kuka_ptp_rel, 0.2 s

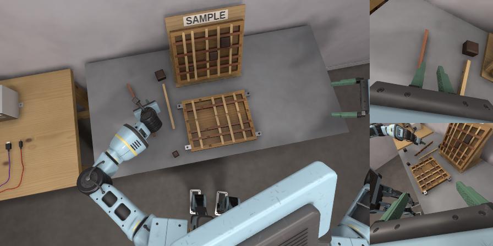R joints 78 46 -30 68 -69 102 -57, 531 -314 350, 5 82 -58, 100 -9 -3, 110. L joints 66 61 -73 101 -151 69 82, 547 436 82, 59 35 -73, 51 -86 0, 27. Torso joints 508. Base. Camera 231 212 1113, 22 2 -98, 7 -100 0

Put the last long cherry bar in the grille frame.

L: PTP_REL {A1 -2.17, A2 1.17, A3 0.14, A4 -3.23, A5 -2.38, A6 -4.49, A7 0.83}
